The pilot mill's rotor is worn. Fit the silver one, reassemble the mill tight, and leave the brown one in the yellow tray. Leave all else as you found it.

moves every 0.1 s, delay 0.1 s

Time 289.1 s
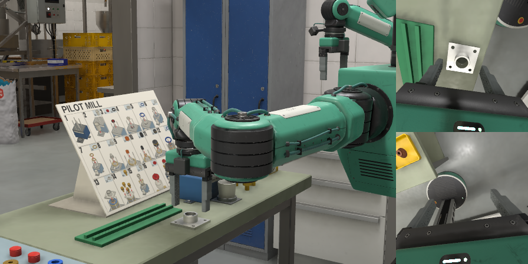C510 R608533712500600500569500572110e691512738 L493597568500600500583500445074e516544478

L501498500500500500472
hold
hold
hold
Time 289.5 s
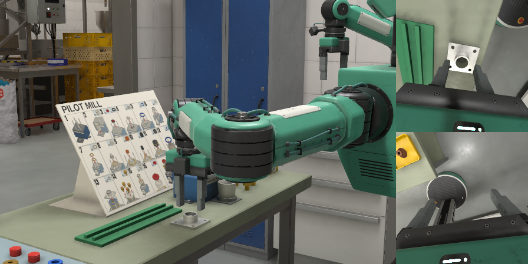C510 R608533712500600500569500572110e691512738 L493597568500600500583500444046e516544478

L501501499
L501508499
L501515499
L500515500
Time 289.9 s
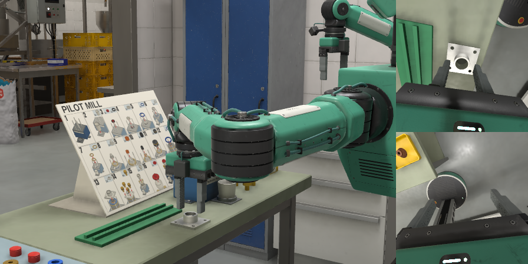C510 R608533712500600500569500572110e691512738 L493599568500600500583500444046e517544478

L501512500
L501506499
hold
hold
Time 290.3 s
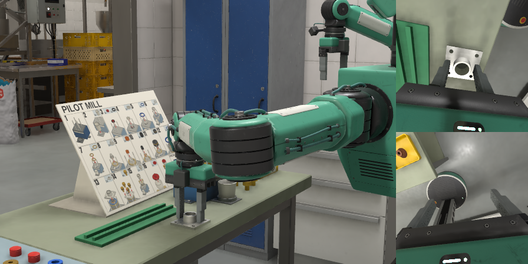C510 R608533712500600500569500572110e691512738 L493604568500600500583500444046e516543478

L501499500
L501499500500500500460
L501499500500500500460
L501499500500500500462
hold
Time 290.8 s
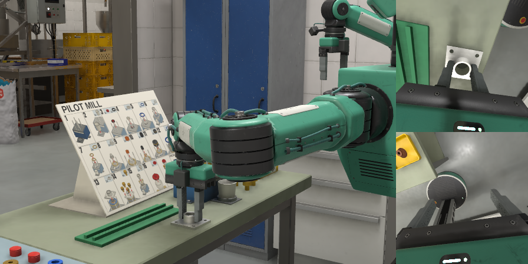C510 R608533712500600500569500572110e691512738 L493604568500600500583500444033e516543478

L501497500
L501486500
L501472502
L502460507
L503454514
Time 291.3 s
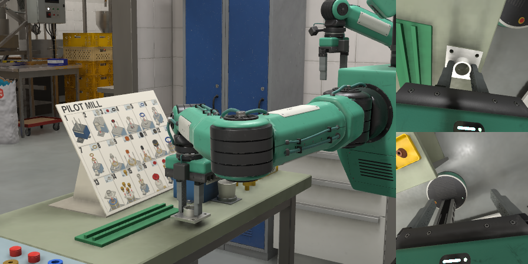C510 R608533712500600500569500572110e691512738 L493598568500600500583500445033e516543478

L504455523
L505459531
L506465538
L508470542
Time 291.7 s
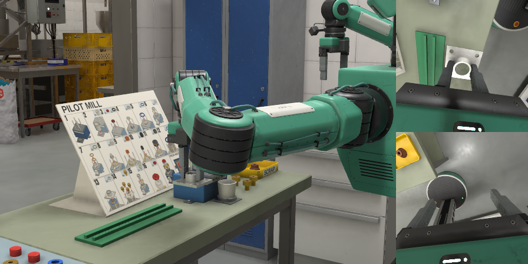C510 R608533712500600500569500572110e691512738 L494579578500600500583500444033e506541487

L508473543e468484544
L508473544
L508472544
L508473544
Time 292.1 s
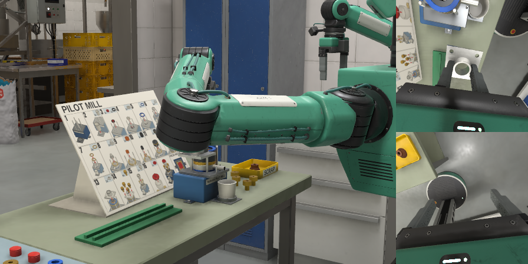C510 R608533712500600500569500572110e691512738 L497567597500600500583500444033e492535507

L508474544
L508478543
L507493538
L506509529
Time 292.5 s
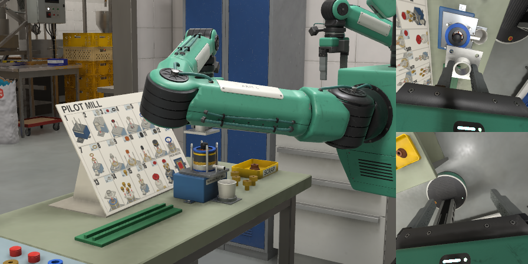C510 R608533712500600500569500572110e691512738 L501556616500600499583500444033e484527528

L504517516e496503514
L501516505e499502504
L501509499
L501502498
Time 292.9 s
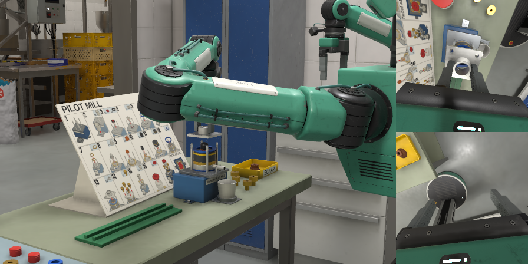C510 R608533712500600500569500572110e691512738 L502563625500600500583500444033e482528536

hold
hold
L500504500
L500509500
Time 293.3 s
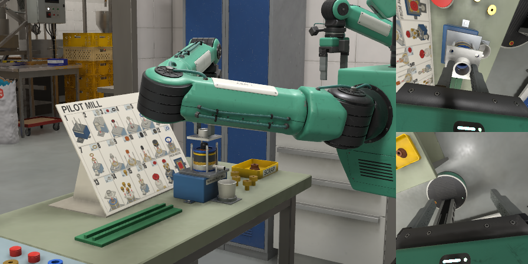C510 R609533712500600500569500572110e691512738 L502563625500600500583500444033e482528536

L501510499
L501510499
L501510499
L501509499
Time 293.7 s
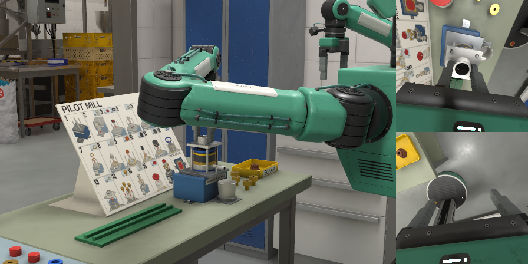C510 R609533712500600500569500572110e691512738 L502569625500600500583500444033e482530536

L501505499
hold
hold
L501507499
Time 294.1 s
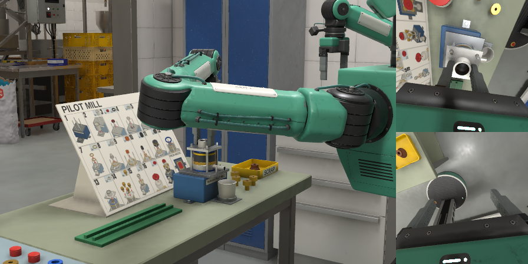C510 R609533712500600500569500572110e691512738 L502571625500600500583500444033e482531535

L501513499
L501513499
hold
L501506499
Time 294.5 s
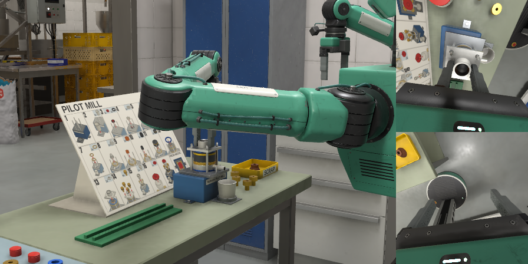C510 R609533712500600500569500572110e691512738 L502572625499600500583501445034e481532535

L501500498
L501498498
hold
hold
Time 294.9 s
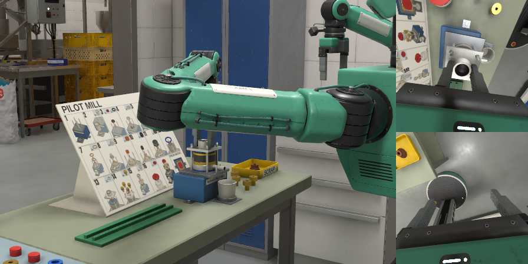C510 R608534713500600500569500572110e691513738 L502572625500600500583500444033e482532535

hold
L501500500
L501501500
hold
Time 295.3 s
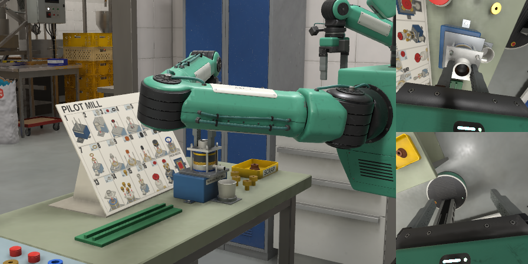C510 R609533712500600500569500572110e691512738 L502572625500600500583500444033e481532535

hold
L501502499500500500513
hold
hold
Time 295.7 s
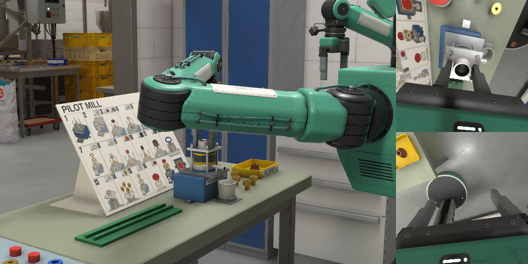C510 R609533712500600500569500572110e691512738 L502572625499600500583501445046e482532535

L501500499
L501493499
L501480500
L505469504500495500500e500484509
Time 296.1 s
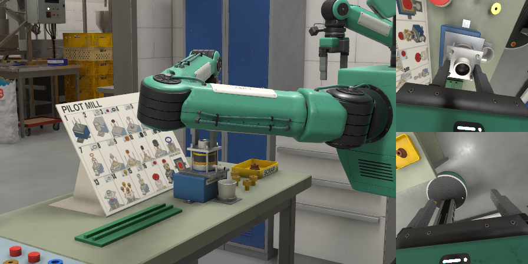C510 R608533712500600500569500572110e691513738 L502570625500600500583500445046e482532535

L513464509500486500500
L523476516500477500500
L532500524500470500500
L537517528500466499500
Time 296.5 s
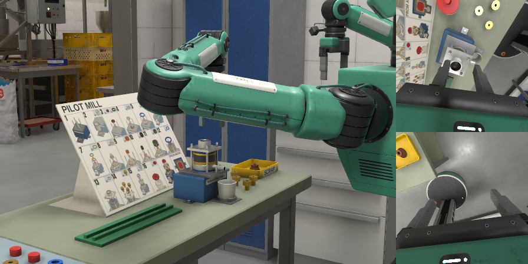C510 R609533712500600500569500572110e691512738 L509559630499600500595501468046e481524542

L538523528500463499500e499494540
L537525527500461500500e501494541
L536525526500460500500e502497542
L534529524500461499500e503501540
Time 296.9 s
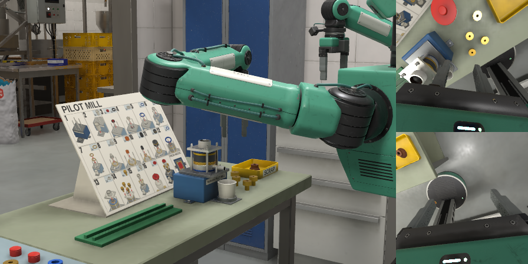C510 R609533712500600500569500572110e691512738 L525569643499600500597501523046e481521559

L530534521501463499500
L524538516501467500500
L516540511500473500500
L509536506500480499500
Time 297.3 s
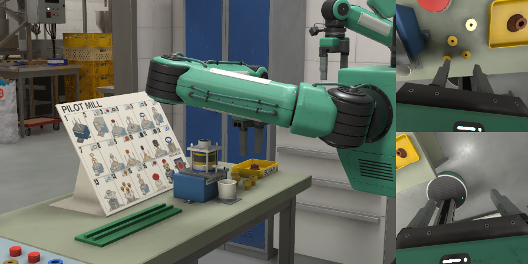C510 R609533713500600500569500572110e691512738 L538587653499600499569501572046e483525578

L504528501501486499500
L502517499501492500500
L501506499
hold
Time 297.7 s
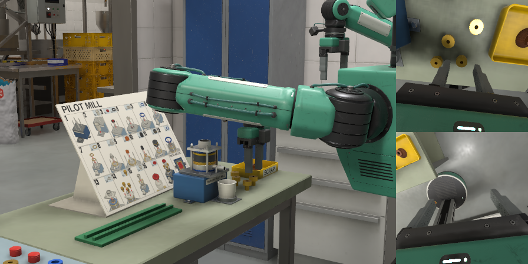C510 R609533712500600500569500572110e691512738 L539596654500600500559500581046e482530580

hold
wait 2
L499500498
hold
L500499498
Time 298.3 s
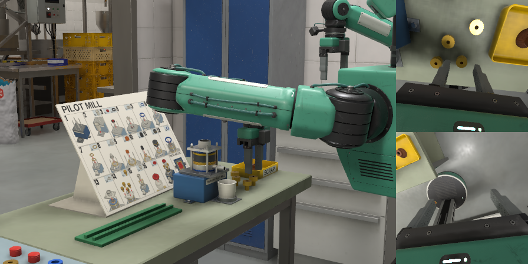C510 R609533713500600500569500572110e691512738 L538596653500600500559500581046e482530580

hold
hold
L501509499500500500489
L501517499
L500513498e500505502
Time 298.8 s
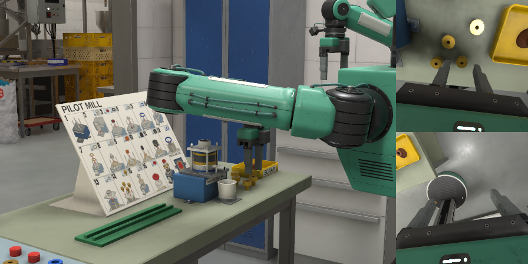C510 R609533712500600500569500572110e691512738 L538597653500600500559500581036e482531580

hold
hold
hold
hold
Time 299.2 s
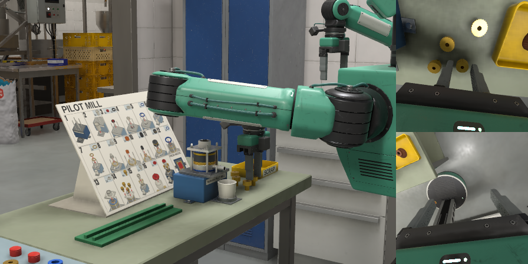C510 R609533712500600500569500572110e691512738 L538601653500600500559500581035e482532580

hold
L500500499500500500465
hold
hold
hold
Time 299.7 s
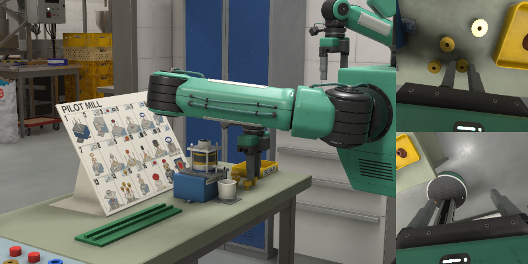C510 R609533712500600500569500572110e691512738 L538601653500600500559500581024e482532580

L500491499500498500500
L500478499500494500500
L497464496500486500500
L493454491500477500500
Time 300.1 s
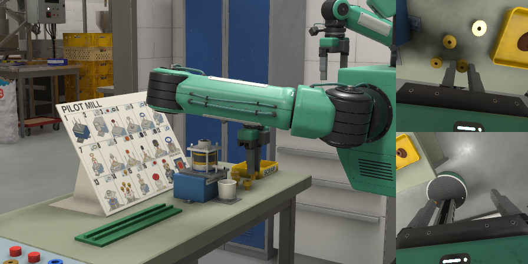C510 R609533713500600500569500572110e691512738 L538595653500600500553500585024e482530580

L487451486500469500500e500473475
L480453481500463500500e501473468
L475457476500460500500e501478462
L472462473499458500500e500485458
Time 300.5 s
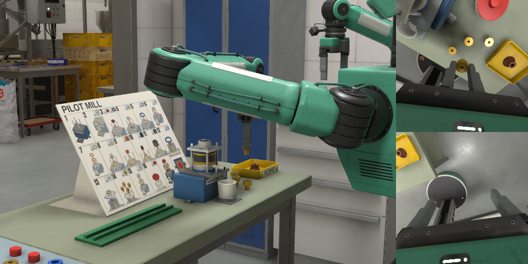C510 R609533713500600500569500572110e691513738 L531574647500600501507499600024e482519569

L470465470499458500500e502488457
L469466470499460500500e504489457
L470471471500465500500e506492461
L473480473500471501500
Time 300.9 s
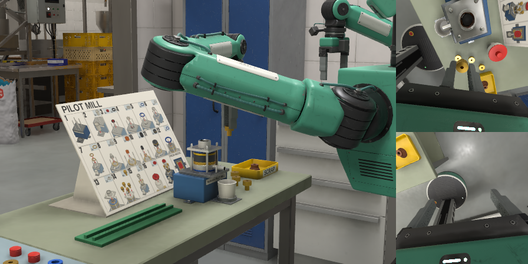C510 R609533712500600500569500572110e691512738 L518559634501600500448500585024e483513550

L479493479499479501500
L489507489499487500500
L497512496500493500500
L500507499
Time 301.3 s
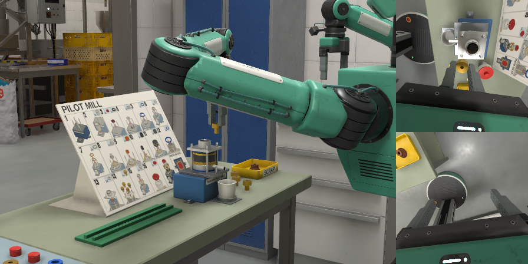C510 R609533712500600500569500572110e691512738 L510558627500600500426500567024e485513538

hold
hold
hold
hold
hold
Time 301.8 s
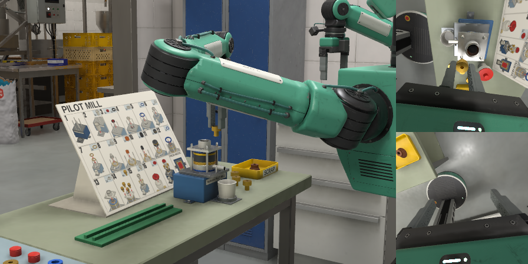C510 R609533712500600500569500572110e691512738 L510559627500600500425500566024e485514537

L502499500
hold
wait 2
L501504499
L501509499
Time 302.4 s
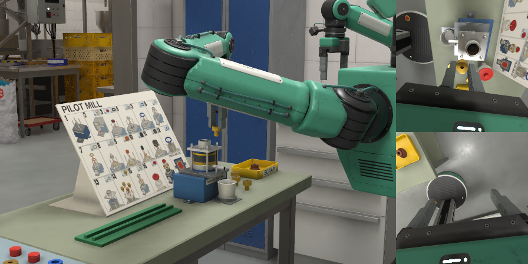C510 R609533712500600500569500572110e691512738 L511559627500600500425500567024e485514538

L501510499
L501509499
L501509499
L501509499
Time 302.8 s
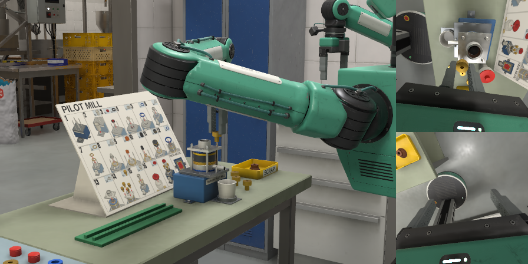C510 R609533712500600500569500572110e691512738 L511564627500600500425500567024e484516538

hold
L501502498
hold
hold
L501502499500524500500
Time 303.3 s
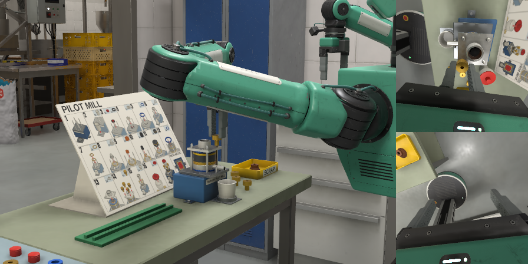C510 R609533712500600500569500572110e691512738 L511566627500600500425500567023e484517538

L501502499500548500500e498505503
L501502499500557500500
L501502499500558500500
L500502499500559500500e498507502
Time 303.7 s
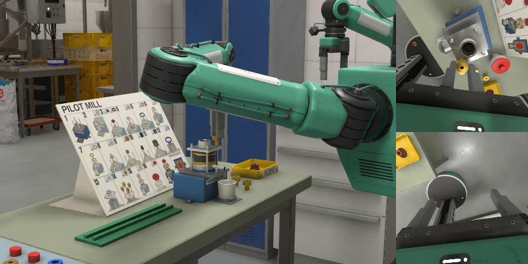C510 R609533712500600500569500572110e691512738 L511566627500600500472500596023e483519538

L500502499501559500500
L501502499501558500500
L501501499500558500500
L501501499500559500500e498506502
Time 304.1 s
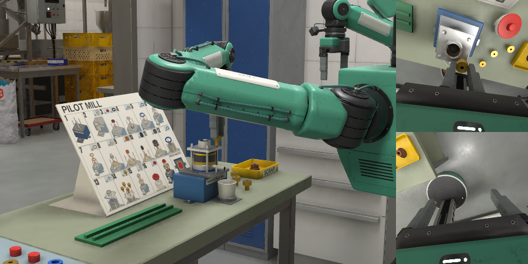C510 R609533712500600500569500572110e691512738 L511566627500600500556500583023e482522539

L501501499500559500500
L501501499500558500500
L501501500500558500500e498507502
L501501500501559500500
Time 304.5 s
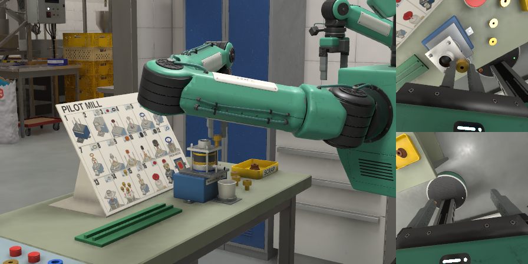C510 R609533712500600500569500572110e691512738 L511566627500600500599500511023e482525539

L501501500501559500500
L501501500500559500500e498507502
L501501500500558500500
L501501499500558500500
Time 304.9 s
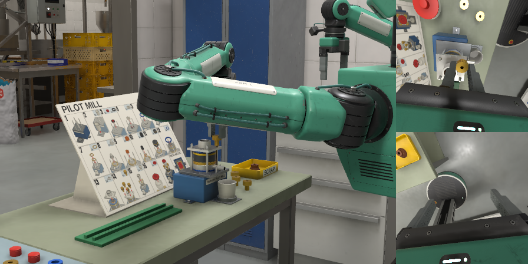C510 R608533712500600500569500572110e691512738 L511566627500600500572500430023e481527540

L502501499500559500500e499505502
L502501499500559500500
L502501499500558500500
L502501499500558500500e499506503
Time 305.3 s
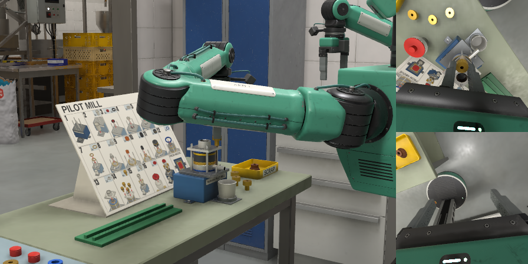C510 R609533712500600500569500572110e691513738 L511566627499600500493500400023e481530541

L502501499500559499500
L502501499500559499500
L502501499500559500500e499506503
L501501499500559500500
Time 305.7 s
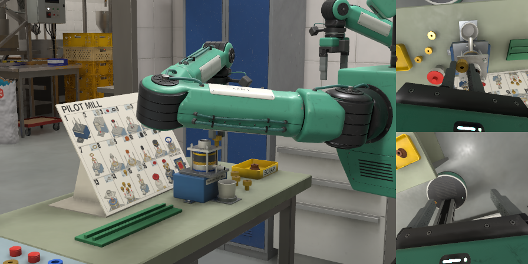C510 R609533712500600500569500572110e691513738 L511566627500600500419500441023e480533542

L501501499500554500500
L501500499500534500500
L501500498500513499500
hold
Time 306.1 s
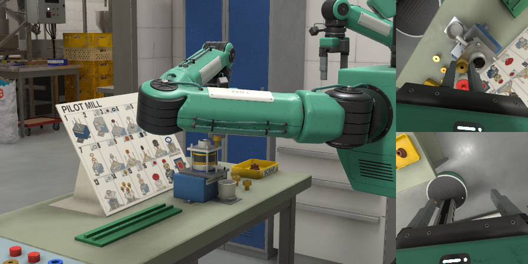C510 R609533712500600500569500572110e691513738 L511566627500600500400500509023e480535542

hold
L501501499500476500512e500496499
L501501499500451500500
L501500499500442499500
